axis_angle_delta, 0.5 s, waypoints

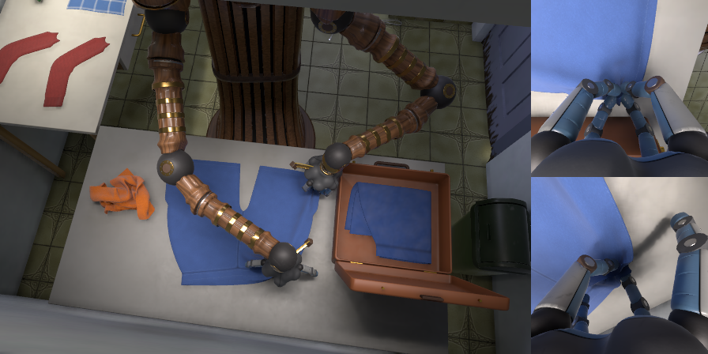R 766 89 45, 0 0 -100, 99 -14 0, 1, tips 0 -15 178, 115 0 177, 0 6 179, -116 0 177. L 457 217 47, -2 -16 -99, -80 -59 11, 11, tips 0 16 176, 10 0 173, 2 -15 174, -12 1 174. Base. Camera 939 64 1477, -34 -2 -94, 1 100 -2

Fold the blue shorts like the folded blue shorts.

right position: -0.2 -1.7 2.4; rotation: 0.20 -0.59 -0.79 0.7; gripper: 0.0; thumb: 0.0 2.2 -1.4; index: 0.0 0.0 0.0; middle: 0.0 -3.3 -2.7; ring: 0.0 0.0 0.0
left position: -0.4 -2.4 3.5; rotation: 0.99 -0.09 0.09 1.7; gripper: 0.0; thumb: 0.0 -1.7 -1.1; index: -2.2 0.0 -1.5; middle: -0.2 2.4 -1.6; ring: 2.3 -0.1 -1.5
base: 0.0 0.0 0.0
